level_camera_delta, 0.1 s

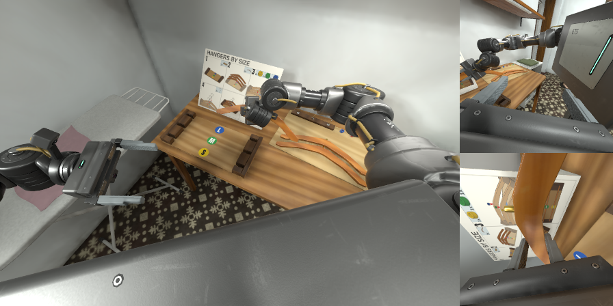R 82 493 562, -8 58 81, 1 81 -58, 34. L -183 298 144, 99 12 2, 1 6 -100, 110. Base. Camera 645, 0 84 54, 100 0 0

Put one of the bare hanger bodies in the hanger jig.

R444501504516501490466 L499500500 B500500500
